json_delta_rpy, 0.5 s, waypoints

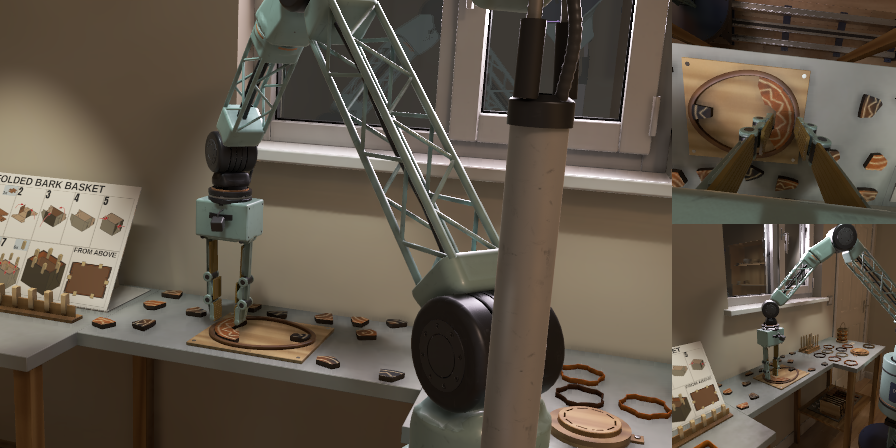R 628 -530 50, 0 0 -100, 100 -3 0, 44. Base. Camera -63 946 586, 29 -93 -21, -95 -31 5

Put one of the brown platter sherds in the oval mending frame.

{"arm": {"position": {"x": -70.1, "y": -71.2, "z": 28.1}, "rotation": {"roll": -8.5, "pitch": -1.4, "yaw": 9.9}, "grip": 0.30}, "base": {"forward": 0.1, "left": 0.0, "turn_left": 0.0}}
